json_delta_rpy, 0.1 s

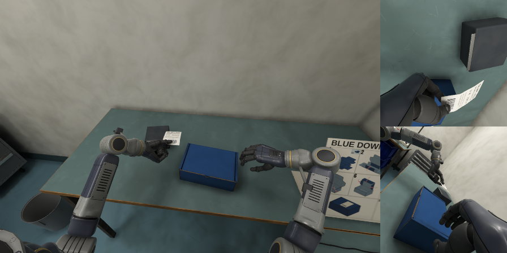R 503 -179 120, 21 41 -89, 23 86 45, 31, tips 15 24 124, 21 69 125, 4 72 125, -12 72 121, -27 74 109. L 569 151 139, 67 -74 -6, 9 -1 100, 0, tips 15 -42 124, 17 -52 125, 7 -45 63, -10 -43 56, -22 -41 51. Base. Camera 117 9 646, 75 8 -66, 11 -99 0

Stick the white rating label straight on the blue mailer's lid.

{"right": {"position": {"x": 9.5, "y": 8.4, "z": 1.5}, "rotation": {"roll": -2.7, "pitch": -0.6, "yaw": 0.1}, "thumb": {"thumb_x": -0.4, "thumb_y": -6.2, "thumb_z": 1.5}, "index": {"index_x": 0.0, "index_y": 3.8, "index_z": 1.0}}, "left": {"position": {"x": -7.3, "y": -19.9, "z": 2.0}, "rotation": {"roll": -0.1, "pitch": 1.1, "yaw": -1.7}}}
